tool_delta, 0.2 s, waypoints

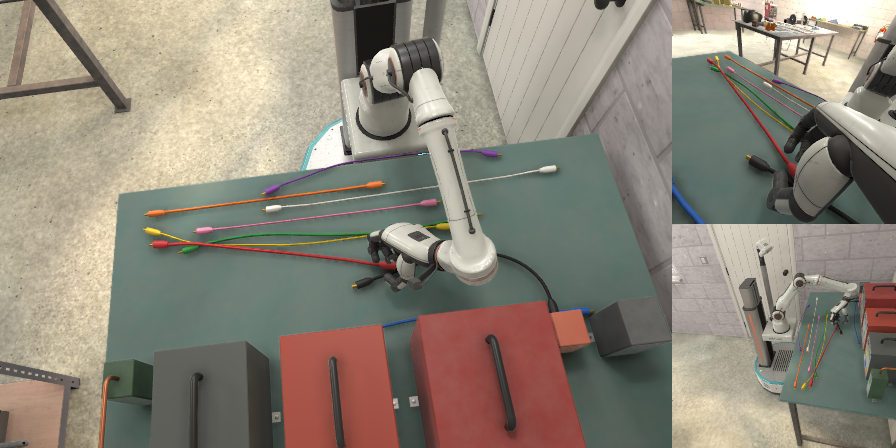R 25 1169 380, -37 91 -21, -48 0 87, 18, tips 24 39 155, 24 94 157, 9 61 106, -14 57 94, -30 56 85. Base. Camera 2021, -7 92 40, 100 7 0

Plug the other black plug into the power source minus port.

R516508524500500499499t500500500i500500500m500501499r500500499l500500500 B500500500
